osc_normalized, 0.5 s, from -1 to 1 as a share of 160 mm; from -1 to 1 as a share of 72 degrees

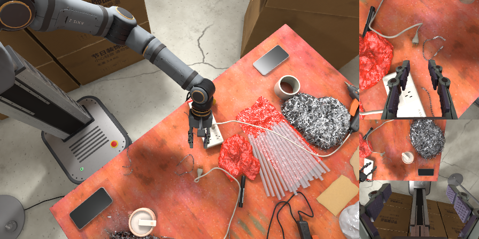R 607 25 568, 0 0 -100, 0 -100 0, 106. L 514 415 95, 43 -38 -82, -65 -76 1, 39. Camera 604 264 1012, -22 16 -96, 63 77 -1

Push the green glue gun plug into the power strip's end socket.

[0.003, -0.002, 0.002, 0.000, 0.000, 0.000, -1.00, 0.202, -0.104, -0.111, 0.012, 0.012, -0.040, 0.26]
